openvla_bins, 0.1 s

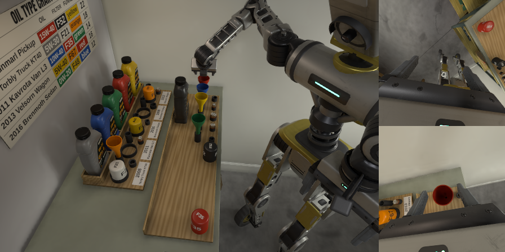R 73 -259 1189, 7 11 99, 99 8 -8, 72. L 277 169 485, 0 72 69, -50 -60 62, 110. Base. Camera 812, 0 -72 -69

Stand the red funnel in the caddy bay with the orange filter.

127 133 132 128 128 128 167 128 128 128 128 128 128 255 128 128 128
